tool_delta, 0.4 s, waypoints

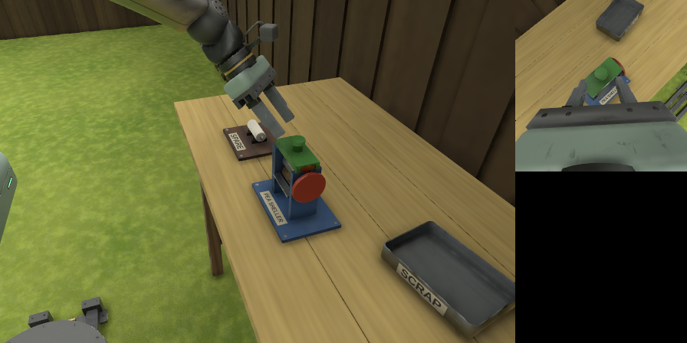R 44 344 615, 60 77 -23, -34 -1 -94, 54. Base. Camera 544, 0 60 80, 100 1 0

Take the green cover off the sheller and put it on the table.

R503500549500502503500
